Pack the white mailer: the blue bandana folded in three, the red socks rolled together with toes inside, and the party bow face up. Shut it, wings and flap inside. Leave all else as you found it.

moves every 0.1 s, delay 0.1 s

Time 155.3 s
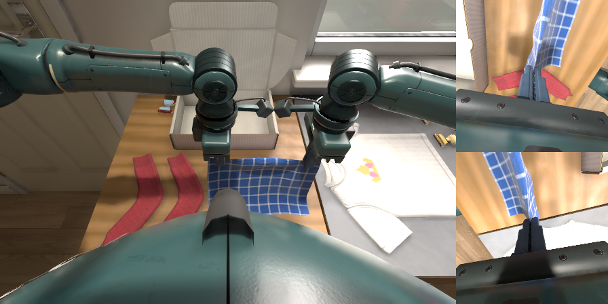C553 R540597323500600502501498600002e609550293 L492598324500600502497502400002e417536312 E500553

R472458522503500500500e471479528 L471457520503499500500
R470459522503499499500 L470459520503499500500
R471460523503499500500e472473523 L472460521502499500500
R475463525503499500500e474470519 L475463524502498500500
R479468528503499500500e475475515 L478468527503499501500e492493495
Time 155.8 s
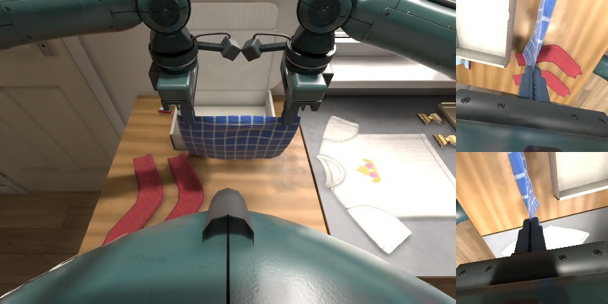C553 R525576336500600507500493600002e594537306 L477576335501600507499507400002e405525306 E500553

R484477533503499500500 L484477532503499501500e498492498
R490486538503500500500 L489487538503499500500e504492501
R495494543504500501500 L495493543504500500500e511496505
R498498546504500501500 L498498545504500500500e518499509
R501500547504500500500 L500500546504500500500
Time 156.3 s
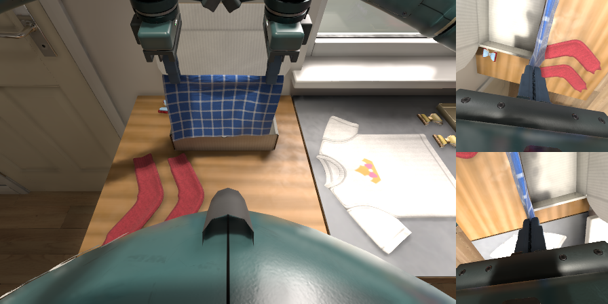C553 R520569356499599512499488599002e583532311 L472569356500599512500512401002e409523308 E500553

R501501548504500500500 L500501548504500500500
R501502548504500500500 L501501548504500500500
R501502545504500500500 L501501544
R501501528 L500501527502500500500
R501500511
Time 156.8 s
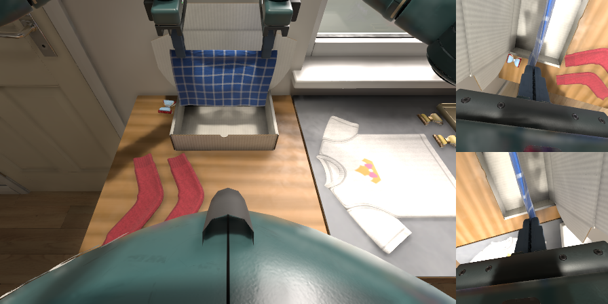C553 R520569378499599516500484599002e570531315 L471569377500599516500516401002e422525312 E500553

hold
hold
hold
hold
L500500500
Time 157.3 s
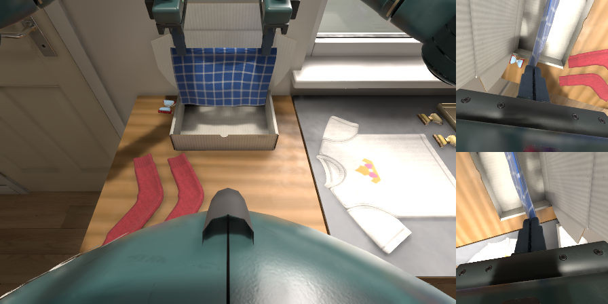C553 R520569378499599517499483599002e570531315 L472569378500599517500517401002e421525312 E500553

hold
hold
hold
hold
hold
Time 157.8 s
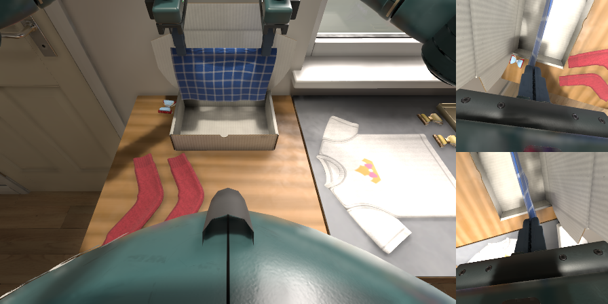C553 R520569378499599517499483599002e570531315 L472569378500599517500517401002e422525313 E500553

hold
hold
hold
hold
hold
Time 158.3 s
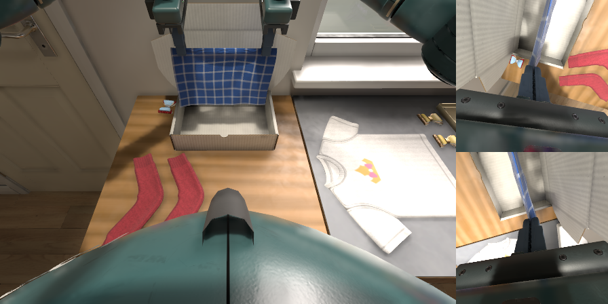C553 R520569378499599517499483599002e570531315 L472569378500599517500517401002e422525313 E500553

hold
hold
hold
hold
hold
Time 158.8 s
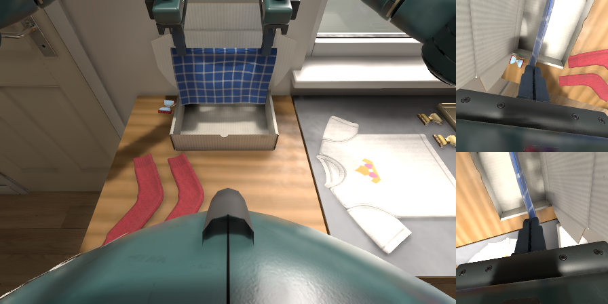C553 R520569378499599517499483599002e570531315 L472569378500599517500517401002e422525313 E500553

hold
hold
hold
hold
hold
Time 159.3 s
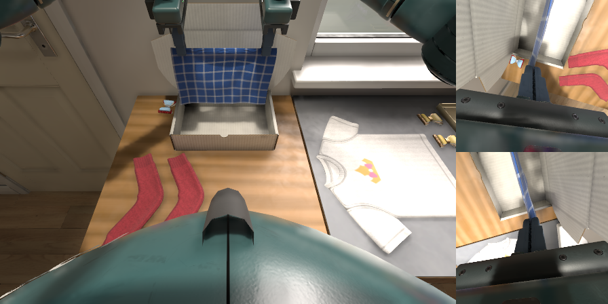C553 R520569378499599517499483599002e570531315 L472569378500599517500517401002e422525313 E500553

hold
hold
R501507501 L501507501
R502515502 L502515502
R502523502 L502523503
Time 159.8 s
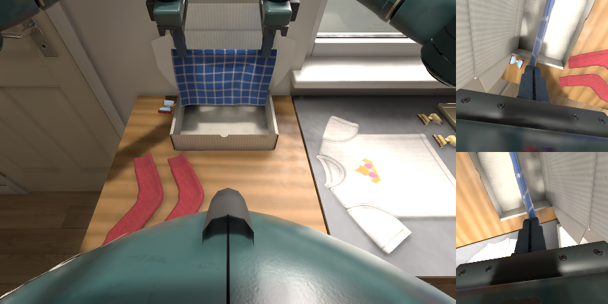C553 R520572379499599517499483599002e570532315 L472572378500599517500517401002e422526313 E500553

R501526502 L501526502e500509501
R500528501e502511500 L500528501
R500530501e500511501 L500529501
R500530500499500500500 L500530500
R500530498498500500500 L500530499499500500500
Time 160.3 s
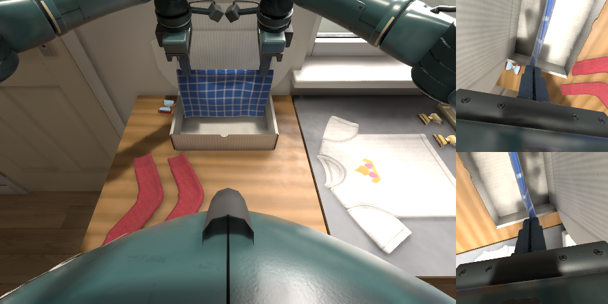C553 R520587379499599516499484599002e571539315 L472587379500599517500517401002e422532313 E500553

R500530496498500500500 L500530497497500500500
R500528494497500500500 L500528494497500500500
R500526488497500500500 L500526487497500500500
R500523482496500500500 L499524481496500500500
R500522478496500500500 L500522478495500500500
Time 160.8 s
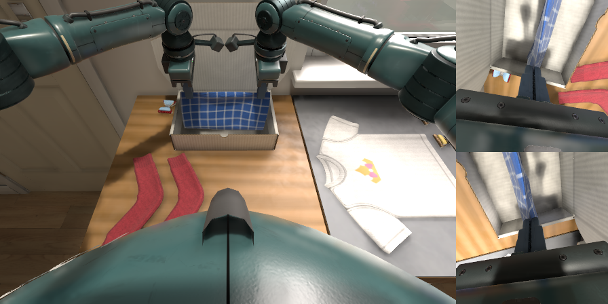C553 R520601374499599511500489599002e573547314 L472602374500599511500511401002e420540313 E500553

R500522477495500500500 L500521478495500500500
R500522478495500500500 L499522478495500500500e492507497
R500522478495500500500e507510496 L499522478495500500500
R500521479495500500500e506509496 L500521479496499500500
R500520483496500500500e504507497 L500520484496500500500
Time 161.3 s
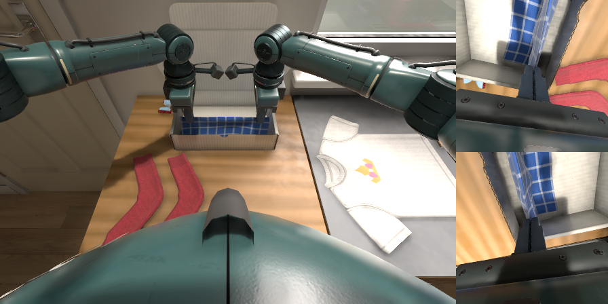C553 R520613363499600502500498600002e577553311 L472613362500600503500503400002e416545311 E500553

R499518498e495507500 L499518498
R499515514499500500500 L498515514
R499515522 L499515522
R499517523 L499517524
R499519522 L499519523
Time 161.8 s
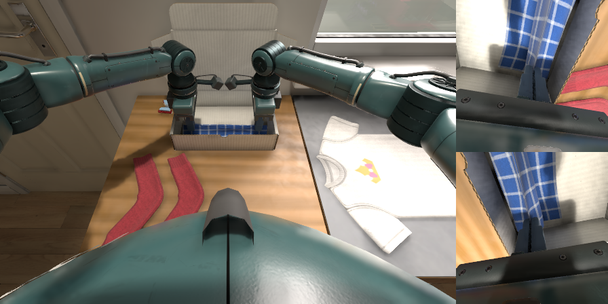C553 R520622368499600500500500600002e569556312 L472622368500600500500500400002e423550312 E500553

R499520519 L499520519
R500513512 L499513511
hold
L499502500500500501500
hold
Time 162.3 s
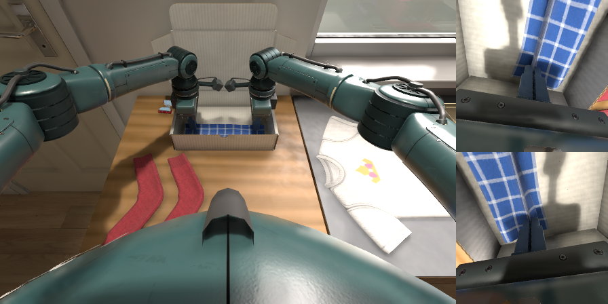C553 R519628374499600500500500600002e562558313 L472627374500600500500500400002e430553313 E500553

hold
R500498503500500500528 L499501501500500500528
R500496506 L499500503
R499495507 L500498504
R499493506 L501496504
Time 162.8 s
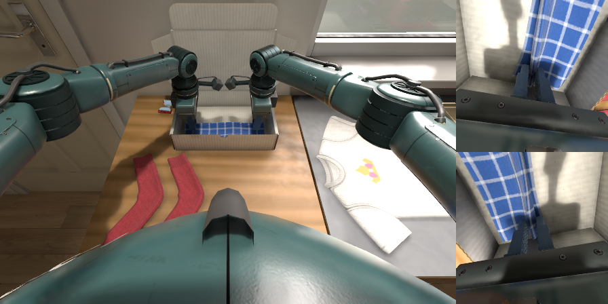C553 R520626375499600500500500600025e560557313 L471627374500600500500500400022e431553313 E500553

R500483504 L501495504
R500473503 L500496503
R500463501 L500493503
R499459499 L500489503
R497463492499501500500e513481502 L500482502
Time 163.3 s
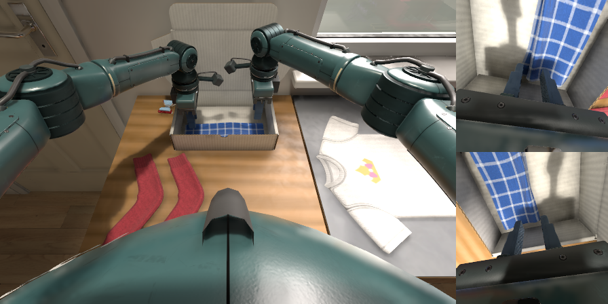C553 R519611377499600500500500600030e562551315 L471624376500600500500500400030e433552314 E500553

R494472482499503500500 L500476500
R489484468500505499500 L500472500
R485494457500508500500 L500472499
R483501451499509500500 L501473499500499500500e494483501
R482503449499509500500 L503475497500498500500
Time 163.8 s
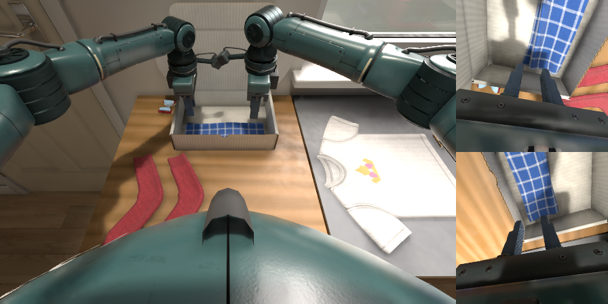C553 R513603359500600500510500599030e573549313 L471610376500600500501500400030e429544314 E500553

R481504448499509500500 L506481493499496500500
R481503449499509500500 L510488488499493500500
R481503449499509500500e503505498 L515494483500490500500
R482503450499508500500 L518499478500488500500
R482502450499508500500 L521502476500487500500
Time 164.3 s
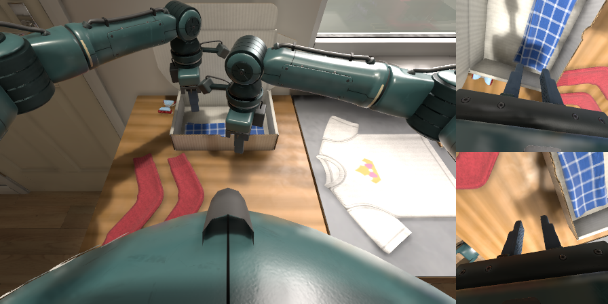C553 R504605332500600500526500597030e577552312 L478604369500600500515500401030e426541314 E500553

R481502448499509500500 L523504474500486500500
R481502449500509500500 L522504475499486500500
R481503449500509500500 L522504474499486500500
R482503450499509500500 L522504474500486500500
R483502453499508500500 L521503476500487500500e505499501
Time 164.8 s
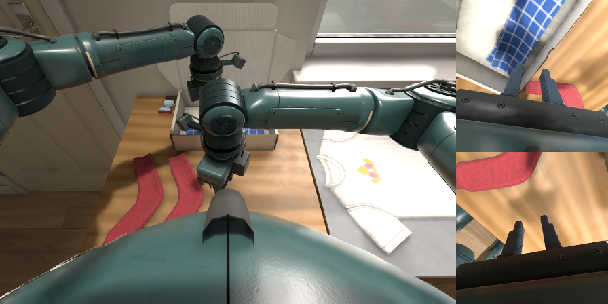C553 R494606305500600500542500591030e569558312 L490606355500600500540501408030e427543314 E500553

R489501470500505500500 L513502485499492500500
hold
R500500500
hold
L500500500
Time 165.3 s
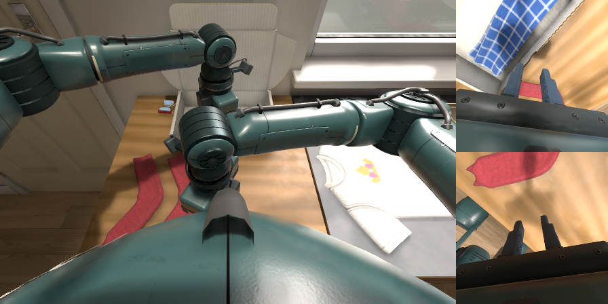C553 R491606297500600500545500589030e565560312 L493606351500600500546500411030e428542314 E500553

hold
B499502500
B497507500
R499500500 B495515500
B492522501
B490527501
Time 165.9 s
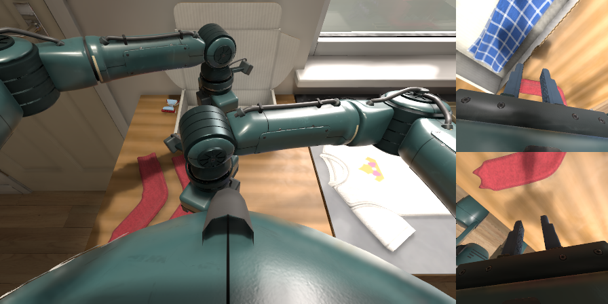C553 R491606297499600500545500589030e565560312 L493607351500600500546500411030e428542314 E500553

B489530500
B488533500
B488533501
B489531501
B490527500
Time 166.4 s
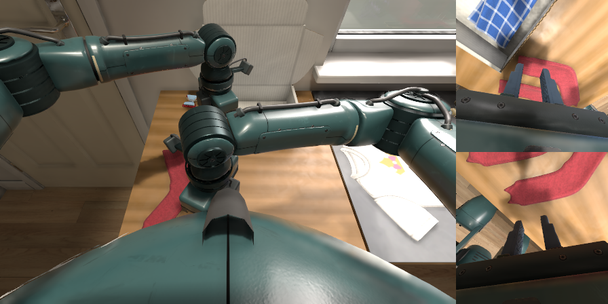C553 R491606297500600500545500589030e565560312 L493606352500600500546500411030e428542315 E500553

B492521500
B495514500
B498507500
hold
hold
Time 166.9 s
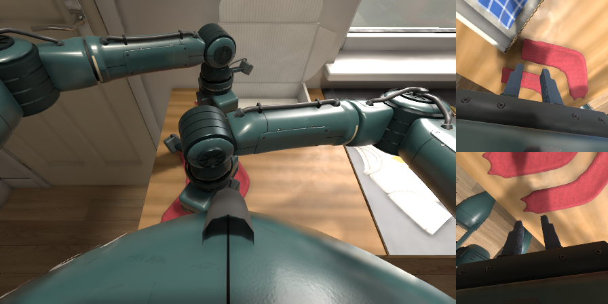C553 R491606297500600500545500589030e565560312 L493607351500600500546500411030e428542314 E500553

hold
hold
R500517500 L500517500
R500534500500501500500 L500534500
R500540500 L501541500
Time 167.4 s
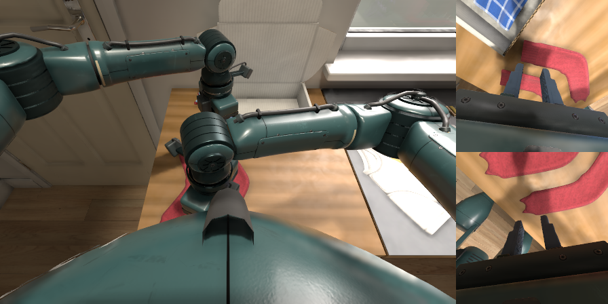C553 R491613297500600500546500589030e565564310 L493614351500600499546500411030e429546314 E500553

R499538500 L501538501
R499533500500501500500 L500532500
R500525500 L500525500
R500520500 L500520500
R500515500 L500516500e503505499
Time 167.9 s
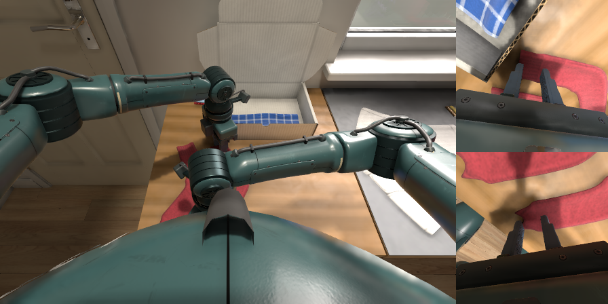C553 R491629297500600500547500588030e566571307 L493629352500600499546500411030e432555313 E500553

R500509500 L500509500
hold
hold
R500503500499500499490 L500503499499500500490
R500503500499500499490 L499503499499500501490
R500503499499500500490 L499503499500500500490
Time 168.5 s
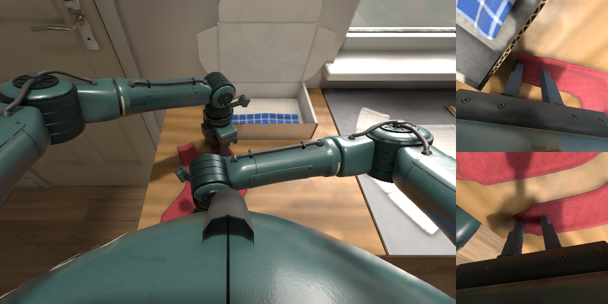C553 R491631298501600501547499588021e565571307 L493631352500600500546500411022e432555313 E500553

R500503499499500501490 L500503499500500499490
R500503499499500501492 L499503499499500499490
R500503498499500500495 L499503500499500500494
R500503498 L499503500500500500495
hold
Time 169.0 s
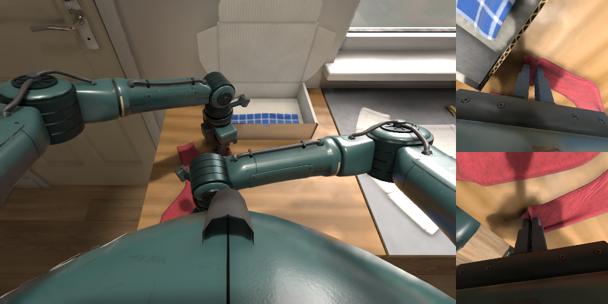C553 R491631298500600501547499588003e565571307 L493631352500600500546500411004e432555313 E500553

hold
hold
R500490499 L499489499
R500478499 L499476499
R497472500 L495470500
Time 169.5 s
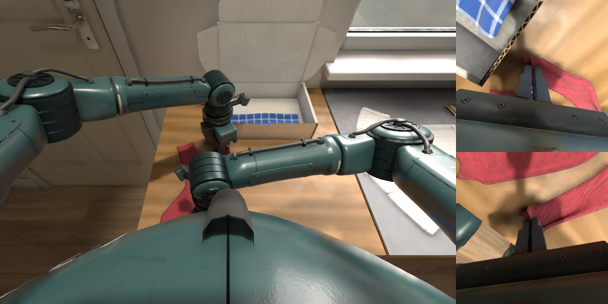C553 R491626297500600500547500588003e565570308 L493626351500600500546500411004e430553313 E500553

R493476500 L489475500500501500500
R485484501e485490506 L479485499
R477492501500501500500 L472494498499501500500
R472497501500502500500 L467498497499502500500
R470499501 L466499497500502500500e471494492
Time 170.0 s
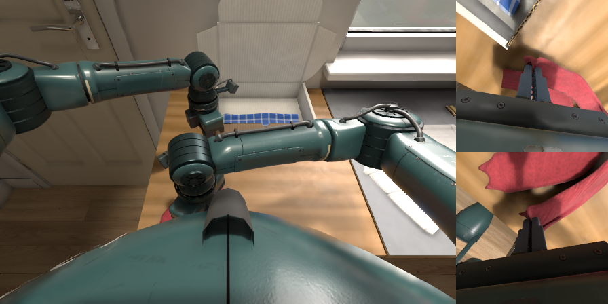C553 R482619298500600500548500588003e556566310 L481619351500600500544500410004e419549311 E500553

R470500502500501500500 L469501498500502500500
R470500502500501500500 L473504498
R472501502500502501500 L481511497500501500500
R475502503499502501500 L489516497
R486507505497501503500 L496520497
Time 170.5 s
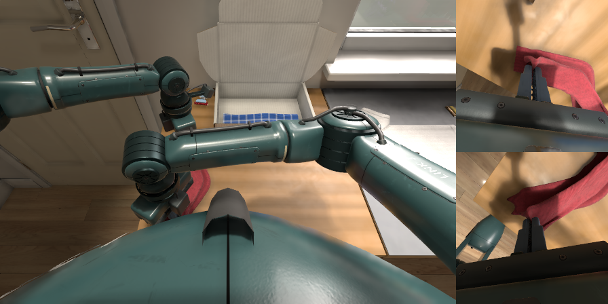C553 R467619299500600499551501586003e541567308 L469623349500600500542500409004e409549307 E500553

R495510507495500504500 L499521499
R500508505496500503500 L501514499
hold
hold
hold
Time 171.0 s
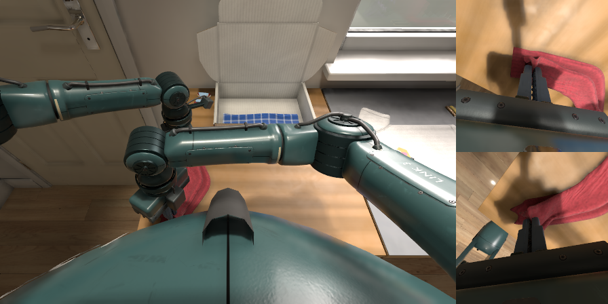C553 R465622300496600494550507586003e543569307 L469629349500600500542500409004e410552307 E500553

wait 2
L500499500500500500527
L500497500
L500487500
L498477500
L487471500e488482498
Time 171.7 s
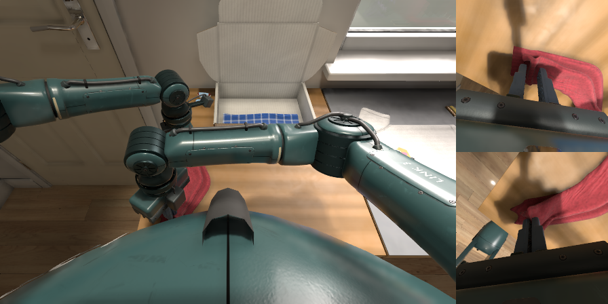C553 R465622300496600494550507586003e543569308 L469625349500600500542500409029e408550307 E500553

R500499501499500500500 L474470500
R503495507493500504500 L459472500
R506491513487500508500 L451475499
R508490517484500510500 L452478493500503500500
R507491517484500510500 L458481483500508500500
